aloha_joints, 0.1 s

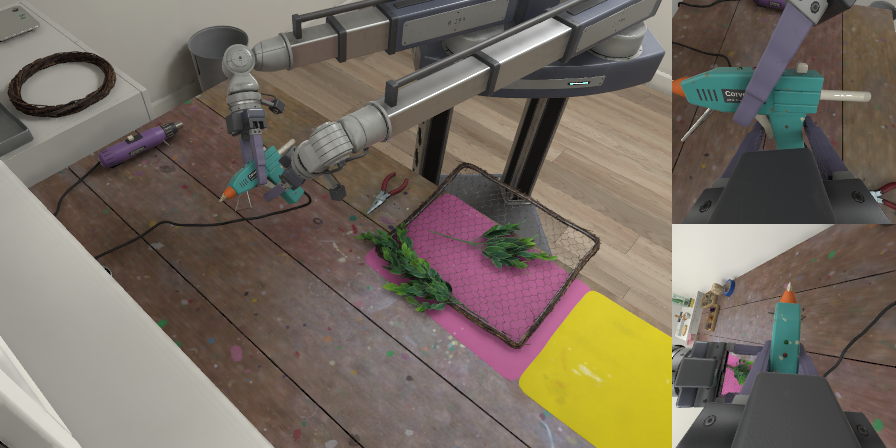R joints 67 95 88 49 -80 -21, 454 -677 176, 75 14 -65, -47 -58 -66, 32. L joints -56 208 235 36 -80 -68, 436 -638 140, -38 -46 -80, -84 53 9, 56. Torso joints 643. Camera 1238 -536 959, -65 2 -76, 2 100 0
[-0.971, 0.208, 0.235, 0.622, -1.399, -1.189, 0.70, 1.171, 0.095, 0.088, 0.848, -1.404, -0.366, 0.40, 0.643]

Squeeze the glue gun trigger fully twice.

[-0.971, 0.207, 0.235, 0.621, -1.397, -1.201, 0.60, 1.171, 0.095, 0.088, 0.848, -1.404, -0.367, 0.01, 0.643]
